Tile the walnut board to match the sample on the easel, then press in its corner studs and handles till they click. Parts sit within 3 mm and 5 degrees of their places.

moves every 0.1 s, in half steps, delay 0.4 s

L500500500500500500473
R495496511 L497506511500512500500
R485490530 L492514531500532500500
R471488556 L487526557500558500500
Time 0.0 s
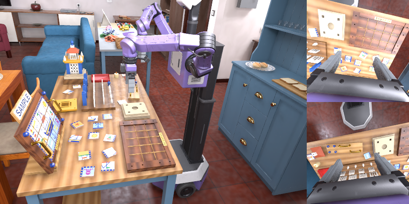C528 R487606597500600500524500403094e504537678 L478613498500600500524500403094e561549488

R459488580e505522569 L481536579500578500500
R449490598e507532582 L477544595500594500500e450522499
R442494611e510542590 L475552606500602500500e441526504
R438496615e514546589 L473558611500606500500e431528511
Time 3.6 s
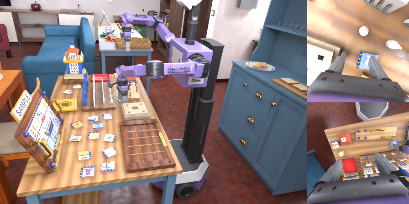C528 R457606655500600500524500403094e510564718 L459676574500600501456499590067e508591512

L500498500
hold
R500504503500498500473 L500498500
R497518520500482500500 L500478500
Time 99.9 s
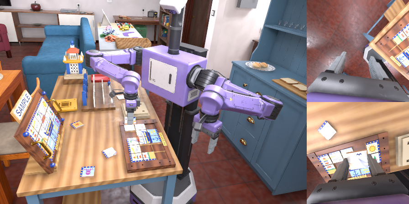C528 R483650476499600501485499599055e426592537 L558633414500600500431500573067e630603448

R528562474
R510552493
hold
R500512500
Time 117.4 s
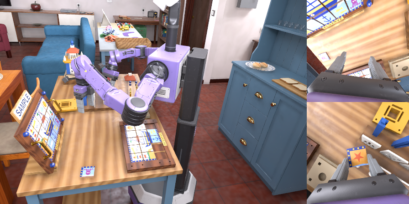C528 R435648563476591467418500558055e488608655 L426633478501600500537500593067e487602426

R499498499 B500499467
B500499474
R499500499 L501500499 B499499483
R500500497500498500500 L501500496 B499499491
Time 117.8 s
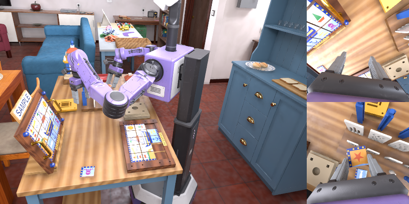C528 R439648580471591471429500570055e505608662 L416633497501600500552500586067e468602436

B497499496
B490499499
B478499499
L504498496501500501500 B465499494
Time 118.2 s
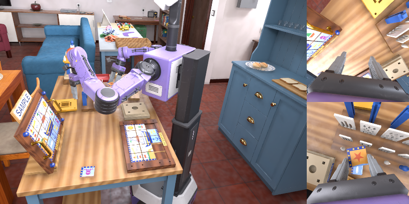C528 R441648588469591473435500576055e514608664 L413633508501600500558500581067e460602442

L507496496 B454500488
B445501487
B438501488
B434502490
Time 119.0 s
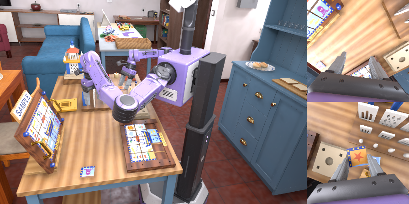C528 R460648574470591473433500574055e534608650 L432633493500600500557500582067e483603427

B451502498
B461502500
B472502502
B485502501
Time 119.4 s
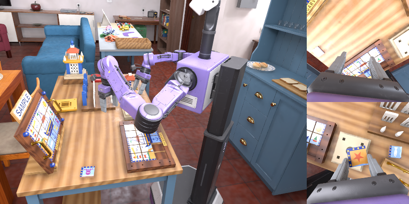C528 R487648558469591473434500575055e559608635 L458633477500600500558500582067e506603413

B496502505
B501502511
B501502520
R500500497 L500500497 B500502529
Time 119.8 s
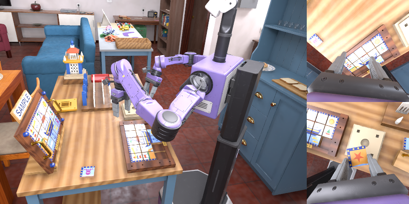C528 R502648549469591473434500575055e574608626 L473633469500600500559500581067e519603404

B500502538
R501498496 L504498496 B500502546
L501500499 B500502554
B500502561
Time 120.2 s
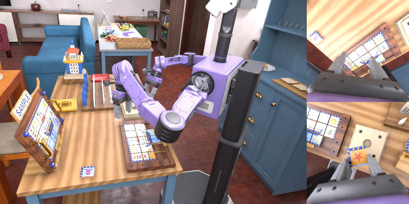C528 R501649547470591472432500573055e572608625 L474633466500600500556500583067e523603401

B500502567
B499502573
L501500499 B499502578
R501498499 L501500499 B500502582
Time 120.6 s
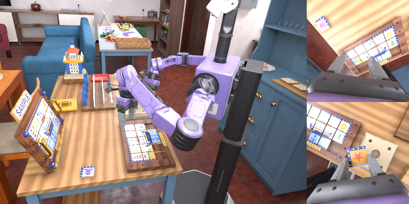C528 R497648533474591469423500564055e557608620 L481633449500600500545500589067e538603392

B500502584
B499502584
B499502584
B499503585
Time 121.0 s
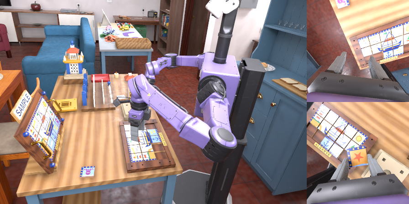C528 R494648511481591464412500547055e535608608 L496633425500600500526500597067e563603381

B499503583
R500500500 B499503579
B499503574
B498503569
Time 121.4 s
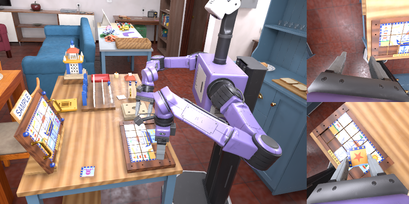C528 R497648484490591460403500524055e513608589 L519633402500600500502500600067e595603376

B498503563
B499503558
B499503550
R499500501 L497500500 B499503540
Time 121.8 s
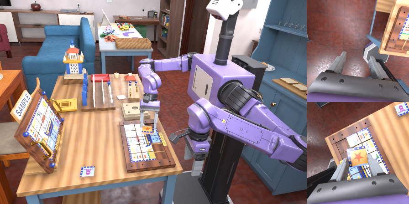C528 R505648461500591459400500501055e497608566 L546633386500600500479500598067e626603378

R497500503 B499503531
B500503522
B500503512
R499500501 L496500501
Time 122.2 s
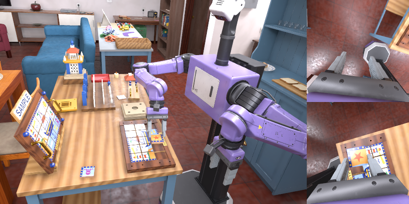C528 R515648445506591460401500484055e489608548 L568633378500600500462500593067e648603384

hold
hold
hold
hold
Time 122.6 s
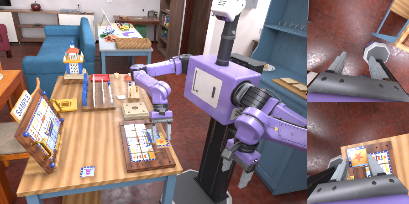C528 R520648440509591460403500477055e486608540 L577633377500600500456500590067e657603388

R504518510 B500500500
R505540521
R508568532e502536533
R508580535e506546534
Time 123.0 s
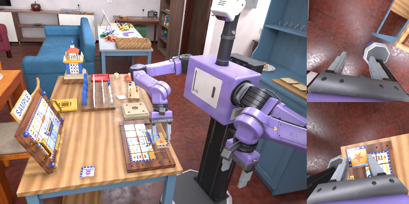C528 R520648440509591460403500477055e486608540 L577633377500600500456500590067e656603388

R509580528e509548528
R504568515
R503542508
R500520503
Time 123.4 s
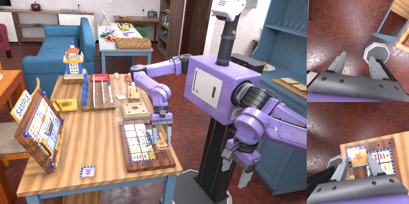C528 R521654443509591460403500477055e486611543 L577633377500600500456500590067e656603388

hold
hold
hold
R500506500
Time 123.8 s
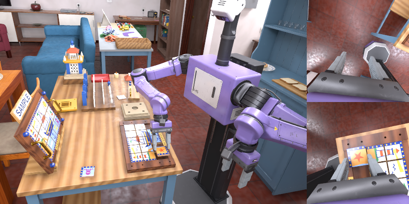C528 R521667446509591460403500477055e488618547 L577633377500600500456500590067e656603388

R499514501
R499522501
R499522501
R499516501
hold
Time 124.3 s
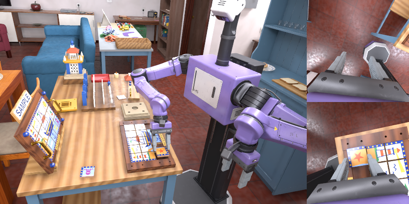C528 R521667447509591460403500477055e488618547 L577633377500600500456500590067e656603388

hold
hold
R500500500500500500512
hold
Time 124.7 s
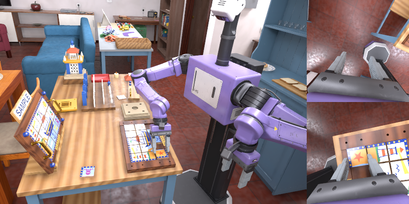C528 R521671447509591460403500477055e488619548 L577633377500600500456500590067e656603388

hold
hold
hold
hold
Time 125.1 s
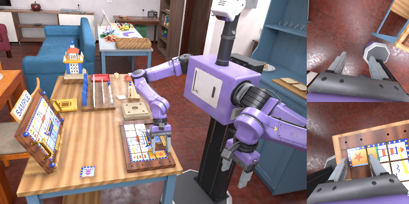C528 R521671447509591460403500477067e488619548 L577633377500600500456500590067e656603388

R500472500e497492500
R497448506e493478502
R485446533503506500500e488470530
R469464570506516500500e488472564
R449484607507526501500e493474605
R438492632510532501500e502472627
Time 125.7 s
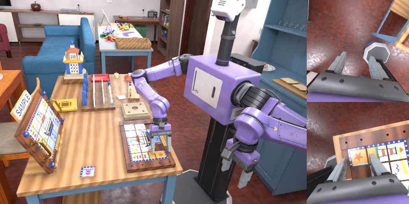C528 R521669447509591460403500477067e488619548 L577633377500600500456500590067e656603388

R433496644513536501500e513468638
R431498648514538500500e528468638
R431500648514540500500
R433502650514540497500
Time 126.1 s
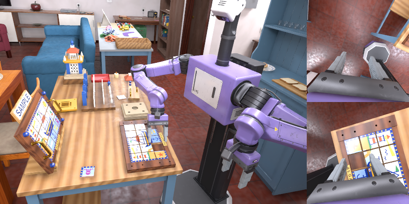C528 R515663459505592462401500487067e486614557 L577633377500600500456500590067e656603388

R433502650514542497500
R433502650514542497500
R433502650514542497500
R433502650514540494500
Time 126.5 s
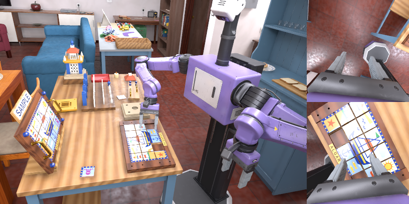C528 R503662485496595468401500510067e490609582 L577633377500600500456500590067e656603388

R434504651514540494500
R434506651513540493500
R434506651513542493500
R434506651513542493500e577474544
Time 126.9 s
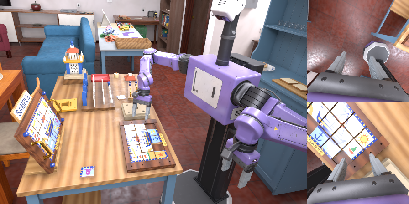C528 R492662507492597476405500532067e502601604 L577633377500600500456500590067e656603388

R434506651511542491500e566474533 Le503494500
R434506651511540491500
R436508649511540491500
R436506647511540491500
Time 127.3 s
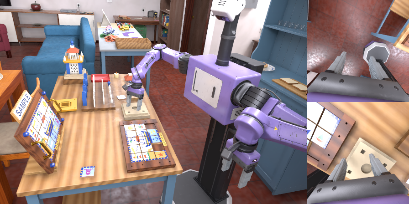C528 R479663536491599486418501557067e519596618 L577633377500600500456500590067e656603388

R437510645508538491500
R439514644507536490500
R447520627506530491500
R456524602506524494500
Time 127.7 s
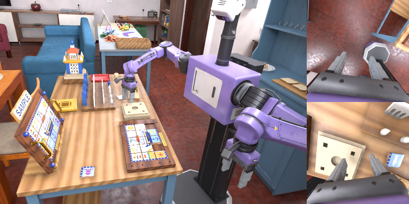C528 R468664563494600494434501575067e529592623 L577633377500600500456500590067e657602388

R473528563
R486530528503506500500
R497522506
hold
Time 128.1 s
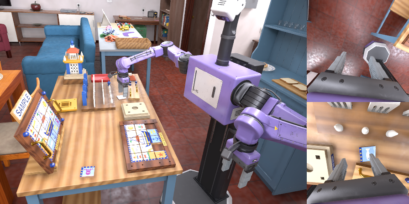C528 R457667587500600498451501587067e531592624 L577633377500600500456500590067e657602388

hold
hold
hold
R500500500
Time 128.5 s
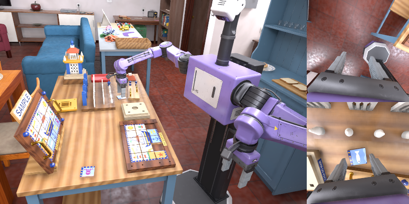C528 R455671592500600500455500589067e529593623 L577633377500600500456500590067e657602388

R500502500
R500512500500502500500
R501522501500504500500
R501528499
R500528500
R500520500
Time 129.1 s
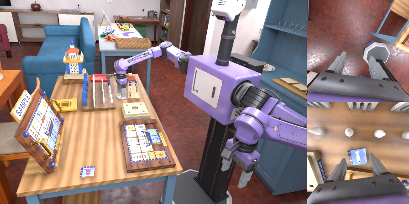C528 R455671592500600500455500589067e529593623 L577633377500600500456500590067e657602388

hold
hold
hold
hold
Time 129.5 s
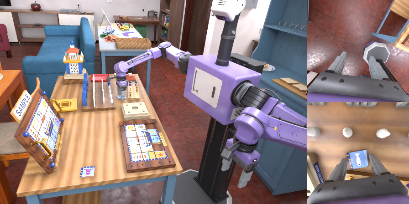C528 R455676592500600500456500590067e528593622 L577633377500600500456500590067e657602388

hold
R499498499
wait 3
R500500500500500500460
R500500500500500500460
R500500500500500500460
R500500500500500500490
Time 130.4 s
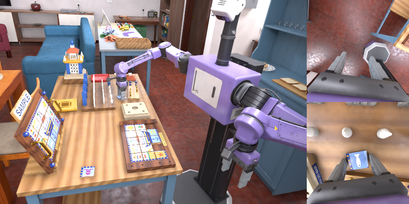C528 R455677592500600500456500590067e528593622 L577633377500600500456500590067e657602388

R500496500500500500490
R500474500500500500490
R503448494
R515438470500492500500
R530444437500482500500
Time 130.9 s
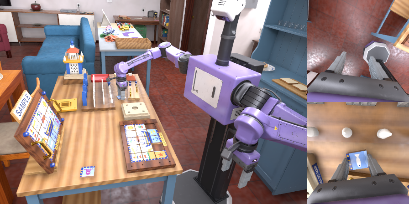C528 R455677592500600500456500590055e528593622 L577633377500600500456500590067e657602388

R547458397499472499500e503492500
R557468372499464499500e490494496
R567478356500460497500
R570484353501456499500
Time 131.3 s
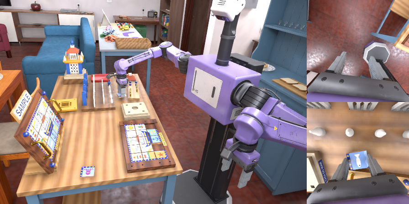C528 R455670591500600500456500590055e530593623 L577633377500600500456500590067e657602388

R571488352500456500500
R571490352499454499500
R570490350499454499500
R570492350499454499500
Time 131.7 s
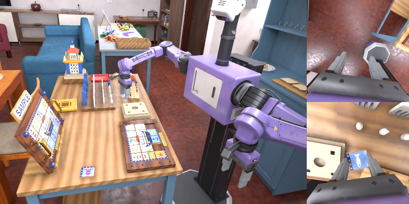C528 R465664571500600500439500579055e529592623 L577633377500600500456500590067e656602388

R570494350500456500500
R570496350500456500500e400538408
R570496350499456499500e401538387
R570496350499456499500e408538374
